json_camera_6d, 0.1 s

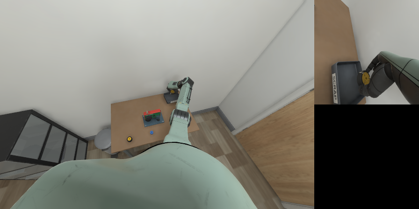R 152 -129 1036, 15 32 94, -85 -45 29, 31, tips 20 22 149, 19 91 150, 8 54 76, -14 51 67. Base. Head 26 54. Camera 854, 0 -59 -81
{"arm": {"position": [0.152, -0.129, 1.036], "rotation": [-0.509, 0.837, -0.200, -0.847, -0.446, 0.289], "gripper": 0.031, "thumb": [0.020, 0.022, 0.149], "index": [0.019, 0.091, 0.150], "middle": [0.008, 0.054, 0.076], "ring": [-0.014, 0.051, 0.067]}, "base": [0.000, 0.000, 0.000], "head": [0.452, 0.943]}

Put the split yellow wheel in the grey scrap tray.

{"arm": {"position": [0.151, -0.128, 1.036], "rotation": [-0.515, 0.835, -0.197, -0.844, -0.452, 0.290], "gripper": 0.016, "thumb": [0.021, 0.041, 0.146], "index": [0.022, 0.072, 0.147], "middle": [0.008, 0.053, 0.076], "ring": [-0.013, 0.051, 0.068]}, "base": [0.000, 0.000, 0.000], "head": [0.451, 0.942]}
